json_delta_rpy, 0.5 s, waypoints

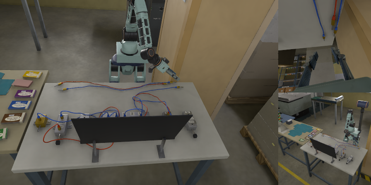R 429 288 1047, -4 78 -63, -98 -14 -11, 58. Base. Camera 1406 -137 1809, -72 14 -68, 11 99 9

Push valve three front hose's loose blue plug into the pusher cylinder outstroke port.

{"arm": {"position": {"x": -3.3, "y": 5.9, "z": -44.6}, "rotation": {"roll": 3.4, "pitch": 6.8, "yaw": -6.4}}}
